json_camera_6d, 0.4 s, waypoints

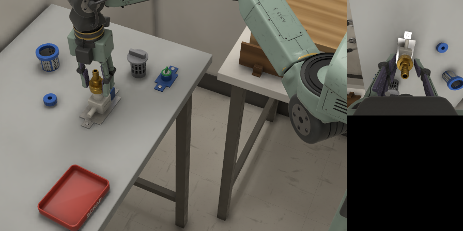R -178 -77 1252, 0 67 75, -95 -23 20, 44. Camera 1820, 0 -67 -75
{"arm": {"position": [-0.178, -0.077, 1.252], "rotation": [-0.303, 0.710, -0.636, -0.953, -0.228, 0.200], "gripper": 0.044}}

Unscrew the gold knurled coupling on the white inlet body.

{"arm": {"position": [-0.179, -0.077, 1.251], "rotation": [-0.657, 0.561, -0.504, -0.754, -0.491, 0.436], "gripper": 0.004}}
